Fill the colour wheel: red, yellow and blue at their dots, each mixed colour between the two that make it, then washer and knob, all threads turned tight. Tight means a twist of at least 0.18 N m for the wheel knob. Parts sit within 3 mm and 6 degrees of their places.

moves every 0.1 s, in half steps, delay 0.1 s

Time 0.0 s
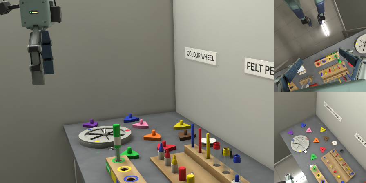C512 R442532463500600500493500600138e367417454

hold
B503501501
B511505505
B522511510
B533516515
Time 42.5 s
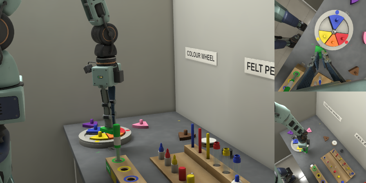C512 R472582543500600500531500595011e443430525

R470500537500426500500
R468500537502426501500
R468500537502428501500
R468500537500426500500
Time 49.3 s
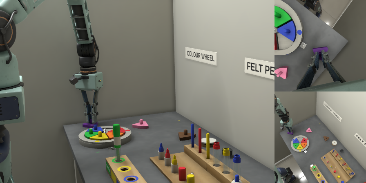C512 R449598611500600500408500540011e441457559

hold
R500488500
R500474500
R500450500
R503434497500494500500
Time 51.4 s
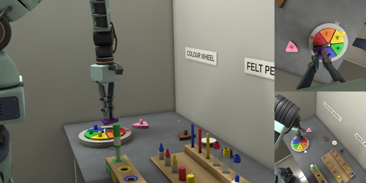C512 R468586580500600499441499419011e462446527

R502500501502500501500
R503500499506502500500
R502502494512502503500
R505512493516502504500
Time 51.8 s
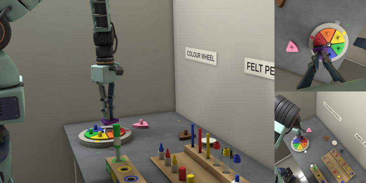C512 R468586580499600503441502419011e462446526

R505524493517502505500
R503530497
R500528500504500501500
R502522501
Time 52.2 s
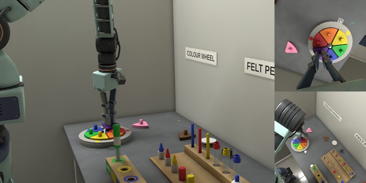C512 R469591579497599512440508420011e465448522

R500516500
R501510496
hold
hold
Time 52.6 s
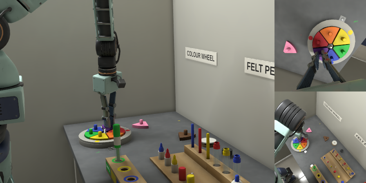C512 R469593580496599513440508420011e466450524

R504500495
R502492494496500499500
R501484498491496496500
R497482503483492493500
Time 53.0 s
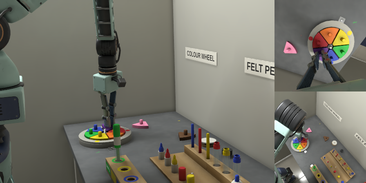C512 R469592579497599511440507420011e466449523

R493488506483490495500
R495492507486492497500
hold
R500500500498500499500
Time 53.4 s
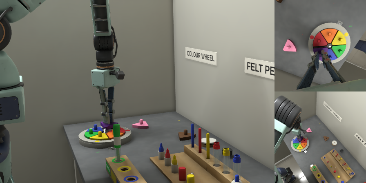C512 R468589580500600500446500416011e463449528

hold
R500500500
hold
R500502500500502500500
R501508498498504499500
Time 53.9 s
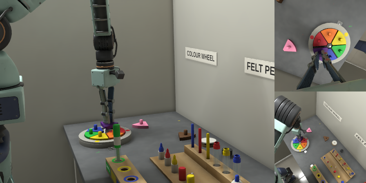C512 R468590580500600500445500416011e463449529

R503514499
R502516501500502500500
R500514500
R500512500
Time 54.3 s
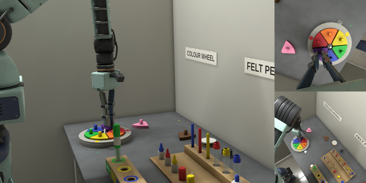C512 R468593580500600499443499418011e463450531

R500508500
hold
hold
R501502498500500500518
hold
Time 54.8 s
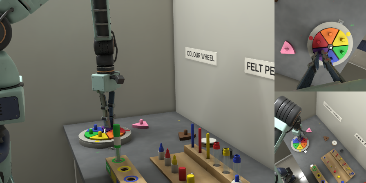C512 R468594580500600500443500418011e463451531

R500500500
hold
hold
hold
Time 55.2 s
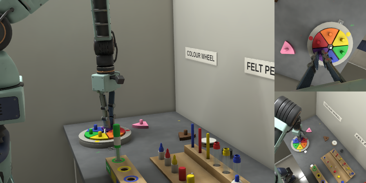C512 R468594580500600500443500418018e463451531

hold
hold
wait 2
R500490500
R503476499500500500503
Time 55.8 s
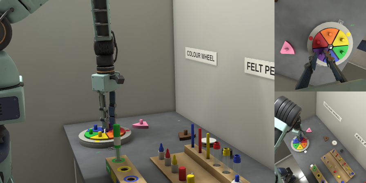C512 R468594580500600500443500418029e463451531

R516462492500502500500
R535458484500504500505
R561472473500506500500
R583490465500510500504
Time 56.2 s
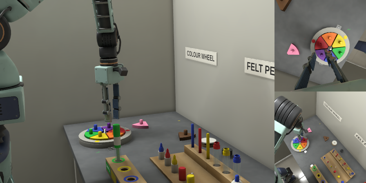C512 R474586578501600500442500419036e463447526

R592500459500512500500
R594500460500512500505
R594500460500510500500
R592502459500510500505
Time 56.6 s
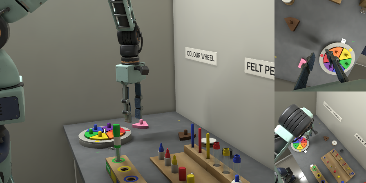C512 R494585569500600500435500424045e469449516

R592500459500510500500
R592500459501510498505
R592500459501510498500
R592500459499510497504
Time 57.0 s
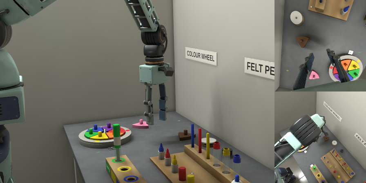C512 R514585560500600500430500429055e476455508

R592500459498510499500
R591500461500512500505
R591500461501512498500
R589502461501510498503
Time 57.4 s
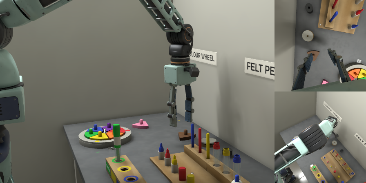C512 R534585550499600500424499435064e481463503

R581510464501508498500
R570518470501508498500
R544524481
R518522492499502497500
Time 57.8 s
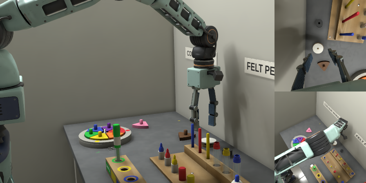C512 R550588543499600500420500440067e486474500

R505514498
hold
hold
hold
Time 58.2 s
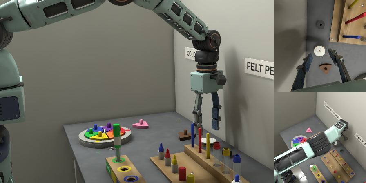C512 R551590542500600500420500440067e487478501

R502506501
R502516501
R502528501
R504534500
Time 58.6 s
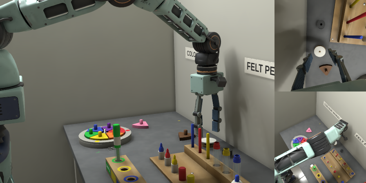C512 R552593542500600500420500440067e488479501

R503530499
R500520500e506518496
R500510500
hold
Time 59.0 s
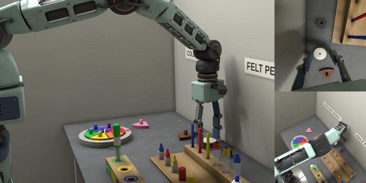C512 R552598542500600500420500440067e489483502

hold
R500500500500500500460
R500500500500500500460
R500500500500500500460
R500500500500500500460
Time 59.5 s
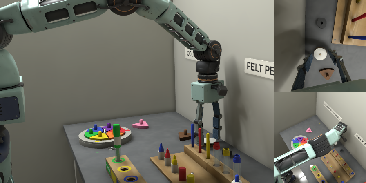C512 R552599542500600500420500440061e489484501

R500500500500500500460
R500500500500500500490
R500500500500500500490
R500500500500500500490
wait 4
R500488500
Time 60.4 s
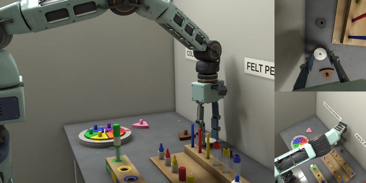C512 R552599542500600500420500440050e489484501

R499472502
R493450501
R481438505
R448452516499498502500
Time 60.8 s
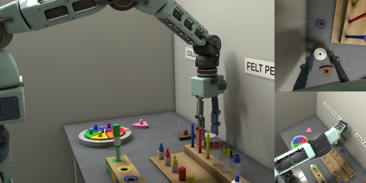C512 R552593542500600500420500440050e488479500

R417476525499494502500
R404492528500494500500
R403496528502494501500
R401500527501494503500
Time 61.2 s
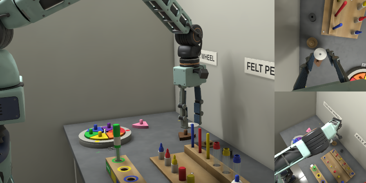C512 R536586547501600500421501438050e482465500

R403500528499494502500
R403500528499494502500
R400500529499494502500
R403500528499496502500
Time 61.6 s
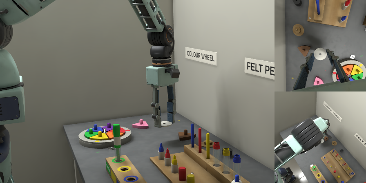C512 R515586554501600500424501435050e476454504

R403500528499496502500
R403500528499494502500
R401500527499494502500
R400500529501494503500
